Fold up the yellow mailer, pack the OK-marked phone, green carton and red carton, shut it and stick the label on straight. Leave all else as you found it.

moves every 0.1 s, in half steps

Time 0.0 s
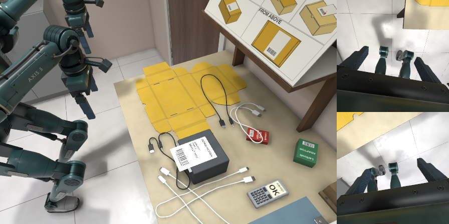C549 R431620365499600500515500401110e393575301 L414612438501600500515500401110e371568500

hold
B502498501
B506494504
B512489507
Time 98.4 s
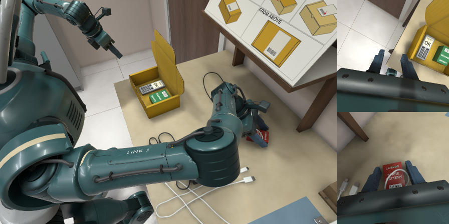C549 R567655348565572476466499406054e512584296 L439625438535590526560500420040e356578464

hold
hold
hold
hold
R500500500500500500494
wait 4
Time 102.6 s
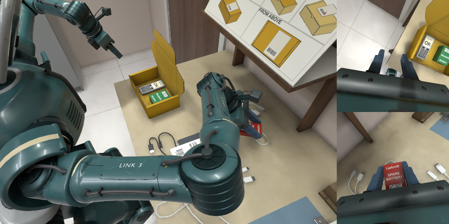C549 R555639347567572484477500403043e509578284 L439625438535590526560500420040e356578464

R412470555500484500500e497476531
R410474545499480503500e496480523
R405478532499472503500e494480507
R402482523500466500500e493482494
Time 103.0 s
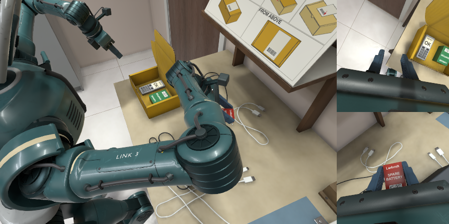C549 R535633357569572494492499400043e509573289 L439625438535590526560500420040e356578464

R398484518500462500500e495484491
R398484518500462500500e494482500
R402486523501464502500e494482511
R408490534501468502500e493482533
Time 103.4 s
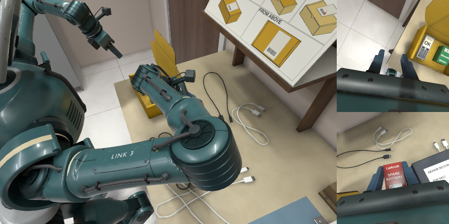C549 R513629361568572513519500402043e507569289 L439625438535590526560500420040e356578464

R416496554500474500500
R427500573500482500500
R437506587499488503500
R440508594498490501500e478494609
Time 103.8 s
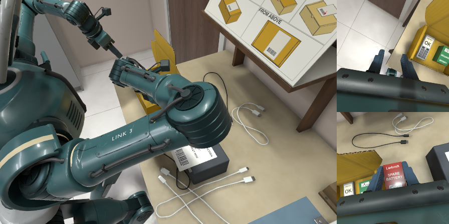C549 R497629376565572523533500406043e506567307 L439625438535590526560500420040e356578464

R442508595500490500500e469496604
R445510592502490499500e468504594
R457518577503492501500e472514577
R470524556501494502500
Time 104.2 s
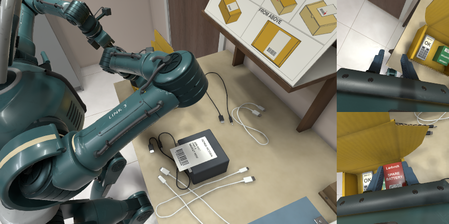C549 R486632395564572527539500408043e499568328 L439624438535590526560500420040e356578464

R485526534500496500500
R496524517
R500514504
hold
